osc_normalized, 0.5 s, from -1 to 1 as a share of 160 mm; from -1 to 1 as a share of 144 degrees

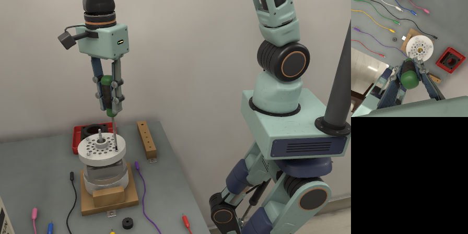R 490 140 294, 0 1 -100, 82 -57 -1, 26. Base. Camera 384 810 642, -6 -86 -51, -100 7 0

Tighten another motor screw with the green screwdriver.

[-0.005, 0.004, -0.001, -0.002, 0.006, -0.418, 1.00, 0.000, 0.000, 0.000]
